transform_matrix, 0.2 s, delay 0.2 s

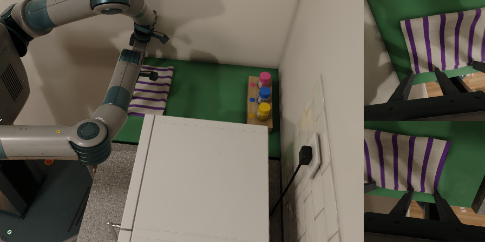R 428 222 917, -17 3 -99, 12 -99 -5, 63. L 406 412 918, -17 -7 -98, 12 -99 5, 63. Base. Camera 872 -596 2091, -15 56 -82, 96 28 1
right matrix: 0.978 0.121 -0.170 0.428 0.127 -0.991 0.029 0.222 -0.165 -0.050 -0.985 0.917; gripper: 0.063
left matrix: 0.979 0.115 -0.166 0.406 0.106 -0.992 -0.067 0.412 -0.172 0.048 -0.984 0.918; gripper: 0.063
base: 0.000 0.000 0.000

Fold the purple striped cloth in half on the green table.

right matrix: 0.978 0.119 -0.173 0.429 0.126 -0.992 0.027 0.216 -0.168 -0.048 -0.985 0.913; gripper: 0.064
left matrix: 0.979 0.116 -0.168 0.405 0.106 -0.992 -0.068 0.417 -0.174 0.049 -0.984 0.916; gripper: 0.064
